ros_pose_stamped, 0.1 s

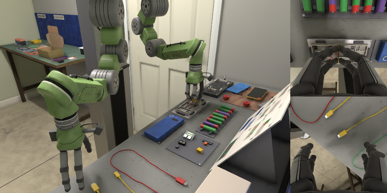R 220 -570 83, 3 2 -100, 58 -82 0, 126, tips 18 -74 147, 18 74 147, -18 74 147, -18 -74 147. L 373 57 61, 5 -2 -100, -20 -98 1, 0, tips 18 6 146, 18 -7 146, -18 -6 146, -18 7 146. Base. Camera 638 -876 537, -46 77 -44, 87 50 -3
right_pose: {position: {x: 0.2199, y: -0.5697, z: 0.0827}, orientation: {x: -0.953, y: -0.303, z: -0.018, w: 0.004}}
right_gripper: {position: 0.1261}
right_thumb: {thumb_x: 0.0184, thumb_y: -0.0738, thumb_z: 0.1467}
right_index: {index_x: 0.0184, index_y: 0.0736, index_z: 0.1467}
right_middle: {middle_x: -0.0184, middle_y: 0.0737, middle_z: 0.1467}
right_ring: {ring_x: -0.0184, ring_y: -0.0737, ring_z: 0.1467}
left_pose: {position: {x: 0.3727, y: 0.0574, z: 0.0611}, orientation: {x: 0.994, y: -0.101, z: 0.027, w: 0.006}}
left_gripper: {position: 0.0000}
left_thumb: {thumb_x: 0.0185, thumb_y: 0.0064, thumb_z: 0.1461}
left_index: {index_x: 0.0184, index_y: -0.0065, index_z: 0.1460}
left_middle: {middle_x: -0.0184, middle_y: -0.0064, middle_z: 0.1460}
left_ring: {ring_x: -0.0184, ring_y: 0.0067, ring_z: 0.1456}
base: {forward: 0.0000, left: 0.0000, turn_left: 0.000}

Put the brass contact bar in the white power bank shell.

right_pose: {position: {x: 0.2198, y: -0.5698, z: 0.0826}, orientation: {x: -0.953, y: -0.303, z: -0.018, w: 0.003}}
left_pose: {position: {x: 0.3636, y: 0.0731, z: 0.0548}, orientation: {x: 0.995, y: -0.099, z: 0.026, w: 0.003}}
left_gripper: {position: 0.0005}
left_thumb: {thumb_x: 0.0185, thumb_y: -0.0040, thumb_z: 0.1414}
left_index: {index_x: 0.0184, index_y: 0.0085, index_z: 0.1384}
left_middle: {middle_x: -0.0184, middle_y: 0.0084, middle_z: 0.1385}
left_ring: {ring_x: -0.0184, ring_y: -0.0081, ring_z: 0.1382}
